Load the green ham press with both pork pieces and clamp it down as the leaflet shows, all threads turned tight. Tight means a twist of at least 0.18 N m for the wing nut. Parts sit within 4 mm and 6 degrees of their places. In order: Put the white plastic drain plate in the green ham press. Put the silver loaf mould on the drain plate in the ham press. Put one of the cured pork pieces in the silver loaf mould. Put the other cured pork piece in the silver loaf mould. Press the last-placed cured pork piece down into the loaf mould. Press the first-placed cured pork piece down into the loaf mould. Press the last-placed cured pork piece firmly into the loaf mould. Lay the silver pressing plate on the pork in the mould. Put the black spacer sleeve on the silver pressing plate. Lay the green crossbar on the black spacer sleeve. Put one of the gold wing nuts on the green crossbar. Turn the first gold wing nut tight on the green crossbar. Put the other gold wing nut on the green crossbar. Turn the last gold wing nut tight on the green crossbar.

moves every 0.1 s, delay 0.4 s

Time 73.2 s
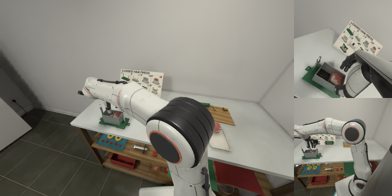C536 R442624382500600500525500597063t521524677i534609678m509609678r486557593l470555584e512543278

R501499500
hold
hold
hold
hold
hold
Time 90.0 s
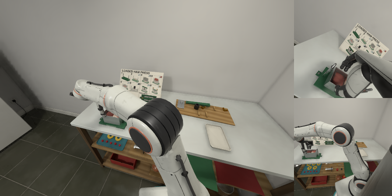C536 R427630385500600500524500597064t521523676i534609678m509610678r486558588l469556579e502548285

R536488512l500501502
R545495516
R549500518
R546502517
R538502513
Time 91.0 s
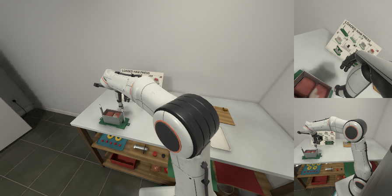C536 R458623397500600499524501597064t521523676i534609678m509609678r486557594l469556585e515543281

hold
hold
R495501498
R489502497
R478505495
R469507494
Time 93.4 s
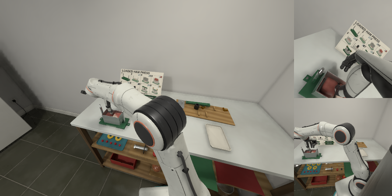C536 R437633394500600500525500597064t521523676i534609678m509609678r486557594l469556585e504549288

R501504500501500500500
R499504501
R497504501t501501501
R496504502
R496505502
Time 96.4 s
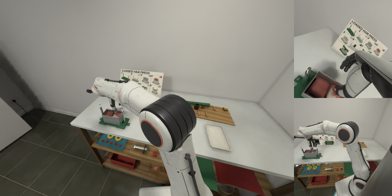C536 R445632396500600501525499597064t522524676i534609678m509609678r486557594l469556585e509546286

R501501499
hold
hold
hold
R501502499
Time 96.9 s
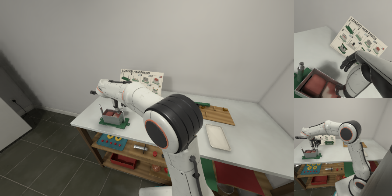C536 R449634395500600501525499597063t521524676i534609678m509609678r486557594l469556585e510545285

R501504499
Rt500500501
R501504500
R501505500
R501505498
R500505496
R498505495t500499500
R498505495
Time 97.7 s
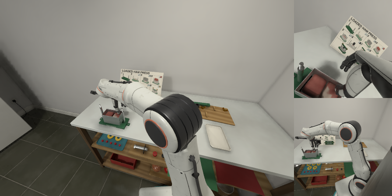C536 R449634396500600500525500597064t521524677i534609678m509609678r486557594l469556585e510545285

R497506495
R497505494t502494500
R497505494
R497505494t503492501
R497505494t503492501
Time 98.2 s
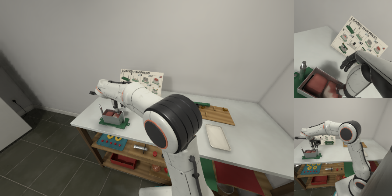C536 R448634395500600500525500597059t520528676i534609678m509609678r486557594l469556585e510545285

R497505494t503492501
R498506495t503492501
hold
Rt503492501
hold
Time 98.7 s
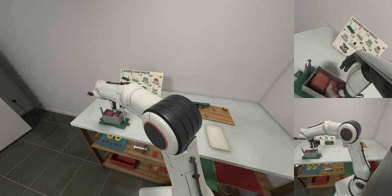C536 R446634393500600500525500597061t521526676i534609678m509609678r486557594l469556585e510545284

hold
R501500499
R501499498t501493501
R501495498t500496501
R503489499t499498501
R511483503t499503500
R521480507501500500500t498506499
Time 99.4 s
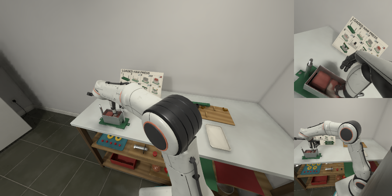C536 R445634392500600500525500597066t523521677i534609678m509609678r486557594l469556585e510545284

R529483509
R531487510
R525491509t500501500
R517494506
R509497502
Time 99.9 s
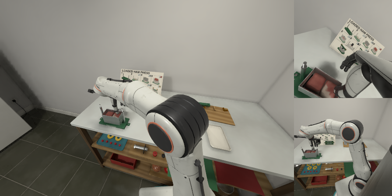C536 R450628393501600501525499597067t522520677i534609678m509609678r486557594l469556585e513544282

R504499500
hold
hold
hold
R495500498
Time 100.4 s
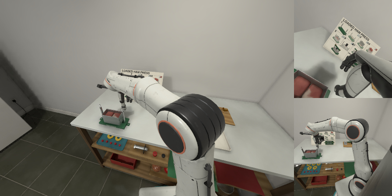C536 R461624397500600501525499597064t521523677i534609678m509609678r486557594l469556585e517542280

R488501497
R477504497
R468506496
R460507495499499500500
R458508495
R466509496
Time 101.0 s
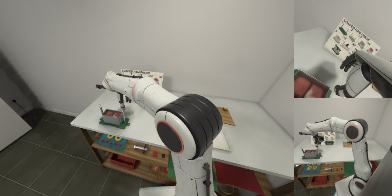C536 R458625397501600501525499597064t521523677i534609678m509609678r486557594l469556585e516543281

R476509496
R488507498
R496506499
R501504499
R502502499
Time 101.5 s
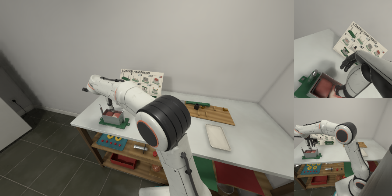C536 R439629395502600500525500597064t521523677i534609678m509609678r486557594l469556585e505548287

R501500499
hold
hold
hold
R501500499
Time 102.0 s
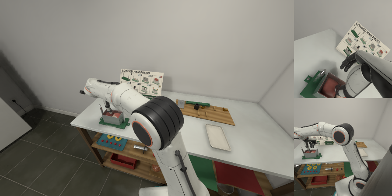C536 R435632395501600500524500597064t521523677i534609678m509609678r486557594l469556585e503549288

R501502499
R501504499
R501505500
R502505499
R502505499
R500504500t500501500
R498505501
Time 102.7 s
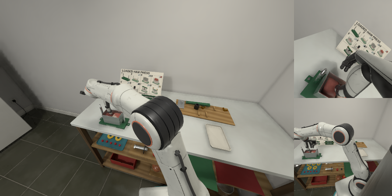C536 R435634395501600500524500597064t521523677i534609678m509609678r486557594l469556585e503549289

R497505501
R497505501
R497505502t504501500
R496505502t505502500
R496505502t506502500
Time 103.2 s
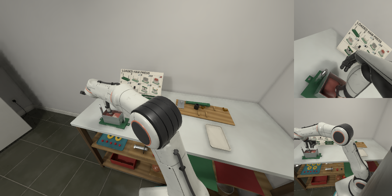C536 R434634395500600499524500597064t519523677i534609678m509609678r486557594l469556585e502550289

R496505502
R496505502t507502501
R496505502
R497505501t507503501
hold
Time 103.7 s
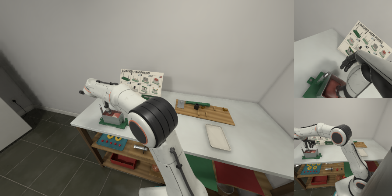C536 R432634397500600499524501597064t518523676i534609678m509609678r486557594l469556585e500551291

hold
Rt505502500
hold
R501500500500500500500
R501500500501500500500t503501500
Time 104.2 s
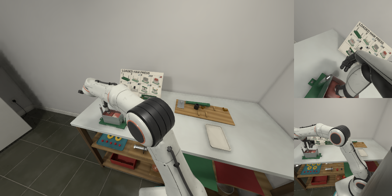C536 R430634397500600499524501597063t522524677i534609678m509609678r486557594l469556585e499552292

R501497499503501499500
R502492498
R508486499t499500500
R518483499t497499500
R532484499t496499500
R545487500
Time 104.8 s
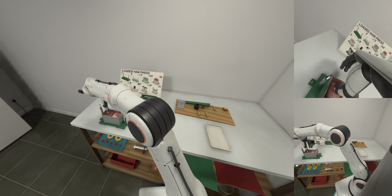C536 R430634397500600499524501597062t525525677i534609678m509609678r486557594l469556585e499552292

R550489500500501501500
R548492500
R539494499
R527495499
R516497499
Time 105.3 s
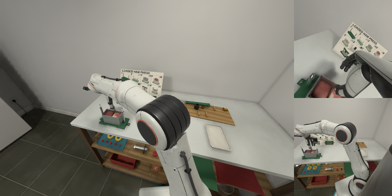C536 R443627397501600501524499597063t522524677i534609678m509609678r486557594l469556585e508547287

hold
hold
hold
hold
hold
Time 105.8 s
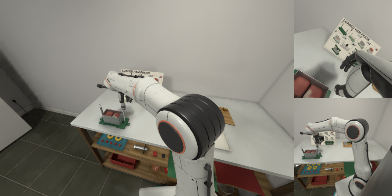C536 R460624397499600501525499597063t521524677i534609678m509609678r486557594l469556585e517542280

R508500501t500506500i500495500m500495500
R517500504t500511500i500489500m500489500
R530502509500501500500t500512500i500488500m500488500
R541503512t500511500i500489500m500488500
R552505515500501500500t500502500i500499500m500499500l501500499
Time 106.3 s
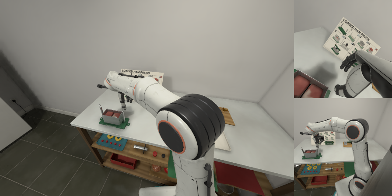C536 R461624397500600501525499597063t521524677i534609678m509609678r486557594l469556585e517542281

R558504517i500499500m500499500l501500500
R560505518500502500500t500499500
R560505518t500506498i499495499m500495499r500500499l500500499
R560506518501502499500t500503500i500498500m500498500r500500501l500500501
R560505518501502499500t500503500i500499500r500501500l501500500
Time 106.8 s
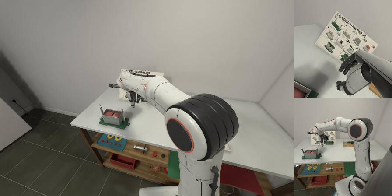C536 R478626403500600500526500597034t522539677i534594678m509594678r486557594l470556585e522541280

R559505517501502499500t500506499i500498499m500498499r500501497l500500498
R560505518t500499500i499500500m499500500r500501500l500500499
R560505518501502499500t500504499i500498500m500497499r500500499l500500499
R560506518t500497501i500501501m500500501r500499502l500500502
R560506518501502500500t500502500r500500501l500500501
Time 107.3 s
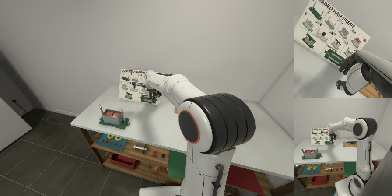C536 R510630413500600500528500596031t522540676i534593678m509593678r486557594l470556585e528541282

R559505517t500497501r500500501
R560505518501502499500
R559505518
R554505516501502499500
R546504513
